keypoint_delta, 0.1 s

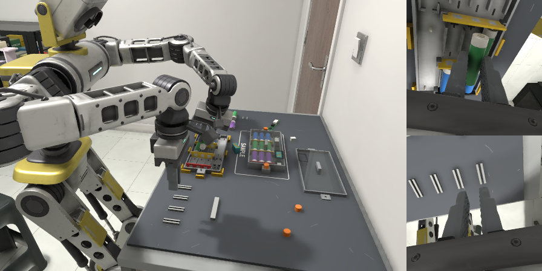R -59 396 548, 0 100 0, -18 1 -98, 15. L 12 454 863, -24 95 22, -95 -27 12, 17. Base. Camera 516, 1 45 89, 100 -1 0

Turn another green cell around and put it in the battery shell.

R500500500500500500500500500 L500504500505501499495499501 B500500500
